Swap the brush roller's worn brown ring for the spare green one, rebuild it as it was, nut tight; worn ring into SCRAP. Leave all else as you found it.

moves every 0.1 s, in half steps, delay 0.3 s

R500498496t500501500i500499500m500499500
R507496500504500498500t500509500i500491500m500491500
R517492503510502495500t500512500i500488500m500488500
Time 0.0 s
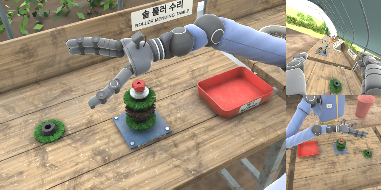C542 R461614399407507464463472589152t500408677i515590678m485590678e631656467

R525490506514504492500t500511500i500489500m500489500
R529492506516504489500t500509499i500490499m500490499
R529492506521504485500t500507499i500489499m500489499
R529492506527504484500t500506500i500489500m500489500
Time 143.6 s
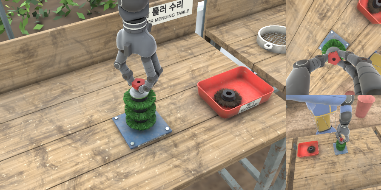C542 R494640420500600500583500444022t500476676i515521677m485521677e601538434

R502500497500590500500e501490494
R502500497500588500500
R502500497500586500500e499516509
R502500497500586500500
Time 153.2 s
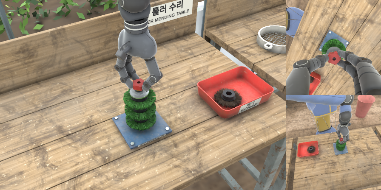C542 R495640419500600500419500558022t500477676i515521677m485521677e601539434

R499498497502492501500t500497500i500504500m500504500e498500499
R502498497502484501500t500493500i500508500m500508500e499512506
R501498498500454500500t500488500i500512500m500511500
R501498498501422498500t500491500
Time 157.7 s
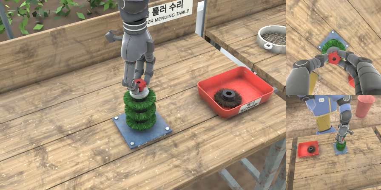C542 R494640419500600501549500587025t500476676i515523678m485523678e597506407

R499496497500596500500e499530528
R501496498500596500500
R501496498500598500500
R501496498500598500500e501532524
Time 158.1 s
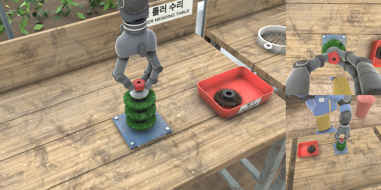C542 R494640420500600500595500531023t500476676i515521677m485522678e599514416

R501496498500598500500
R501496498500598500500e500530523
R501496498499598502500
R502496497500598500500e501528522
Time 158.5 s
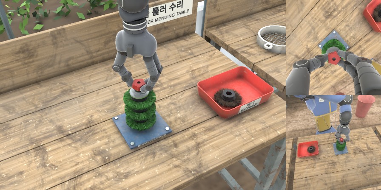C542 R494640420500600500594500467023t500476676i515521677m485522678e600520421

R502496497500598500500
R502496497500598500500e498526518
R502496497500596500500
R502496497500594500500
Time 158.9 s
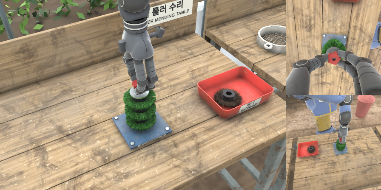C542 R494640420500600500538500407023t500476676i515521677m485522678e601526426

R502496497500594500500e498526515
R500496496500594500500
R500496496500594500500e497522512
R500496496500594500500
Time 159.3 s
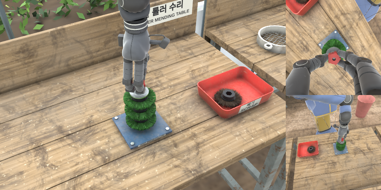C542 R494640420500600500466500406023t500476676i515521677m485522678e601532430

R500496496500594500500
R499496497500590500500e498522511
R499496497500588500500e498508503
R500496496500588500500e499490494
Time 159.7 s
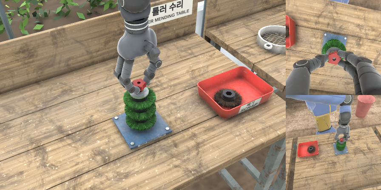C542 R495641420500600500412500452023t500476676i515521677m485522678e601536433

R499496497500590500500e499494497
R499496497500588500500
R499496497500558500500
hold
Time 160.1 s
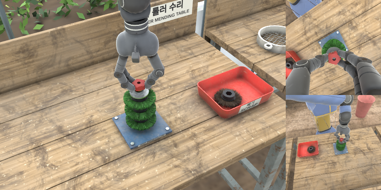C542 R495641420500600500402500519023t500476676i515521677m485522678e601537434

R501496498
hold
Rt500511496i500493498m500492497
Rt500504498i500497499m500497499e500490496
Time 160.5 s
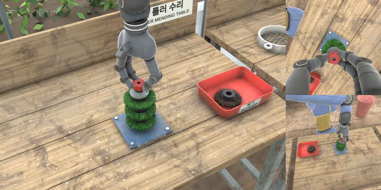C542 R494641419500600500419500559023t500476676i515521677m485522678e601539435

Rt500499500i500501500m500501500e501482491
R501496498502498501500t500498500i500502500m500502500e500482488
R501496498500496500500t500497500i500504500m500503500e499484490
R499496497500494500500t500496500i500504500m500504500e498498499
R499498497500486500500t500489500i500512500m500511500e499512506
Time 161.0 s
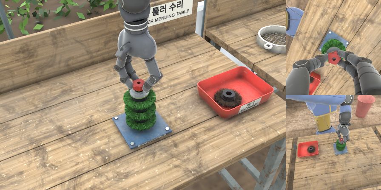C542 R494641419500600500419500558025t500475676i515522677m485523678e601537433

R501500498500456500500t500491500i500512500
R501496498500424500500i500509500
R499494497503410499500i500503500e497482489
R499498497503406499500
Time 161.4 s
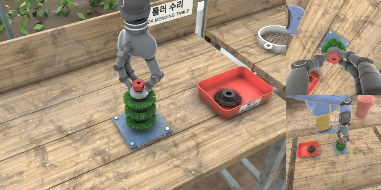C542 R495641420500600500415500553035t500470677i515527678m485528678e601535433

R499498497500406500500e497480486
R501498498500408500500
R499496497500406500500
R498496499501404498500e494478482
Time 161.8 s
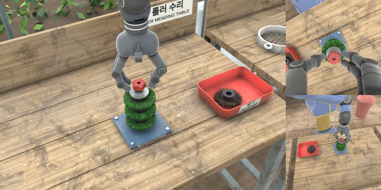C542 R495640420500600500400500492050t500463677i515536678m485535678e601532431

R498496499501404498500
R498496496500402500500e496478483
R499498497500402500500
R499498497502404501500e496476481
